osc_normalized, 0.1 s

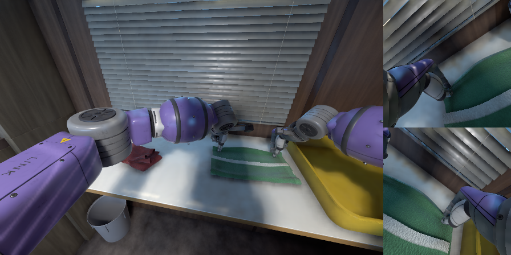R 695 -212 868, 3 1 -100, 100 7 3, 0, tips 15 36 125, 17 53 126, 7 44 68, -10 41 59. L 684 -1 867, 2 0 -100, -100 -7 -2, 0, tips 15 -36 124, 17 -52 125, 6 -43 71, -10 -40 63. Base. Head 12 30. Camera 202 18 1230, 85 17 -50, 20 -98 0

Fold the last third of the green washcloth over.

[-0.023, -0.003, 0.052, -0.003, 0.012, -0.001, 1.00, 0.000, 0.000, 0.000, 0.000, 0.000, 0.000, 0.000, 0.000, 0.000, 0.000, 0.004, 0.007, -0.023, -0.002, 0.057, -0.004, 0.007, 0.000, 0.99, -0.003, 0.018, 0.012, -0.006, -0.016, 0.012, 0.000, 0.000, -0.007, 0.000, 0.000, 0.000, 0.000, 0.000, 0.000, 0.000, 0.000]
